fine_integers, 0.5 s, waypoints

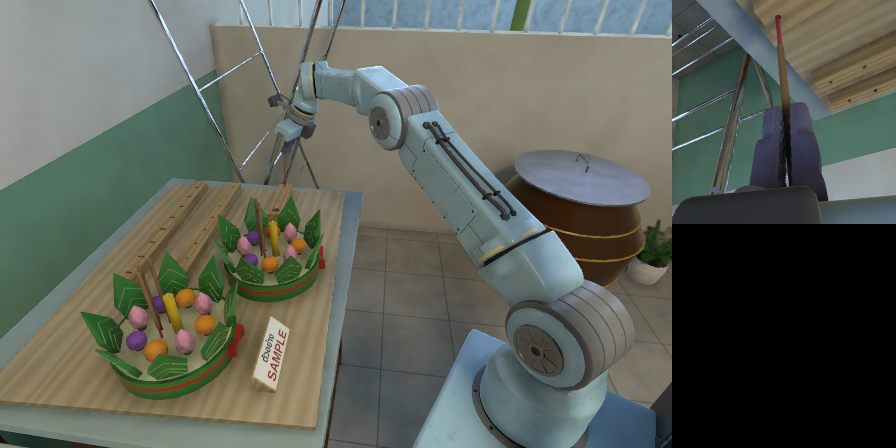R 762 -259 144, 38 18 -91, -22 97 10, 5. Base. Camera 121 448 547, 47 -68 -56, -82 -57 1
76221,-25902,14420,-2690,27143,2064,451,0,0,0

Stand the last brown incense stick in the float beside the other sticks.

74348,-23613,21911,-5317,27058,2175,0,1,-6,-3
